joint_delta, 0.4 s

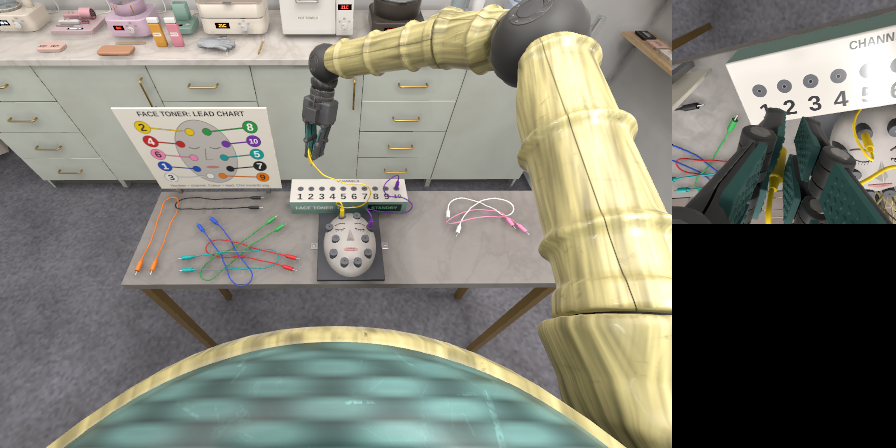R joints 103 9 53 66 -42 -71 -111, 841 61 200, -29 16 -94, -50 -87 0, 11. Torso joints 788. Base. Camera 125 1 808, 60 0 -80, 0 -100 0

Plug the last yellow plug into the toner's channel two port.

R476488495481497514489495 B500500500
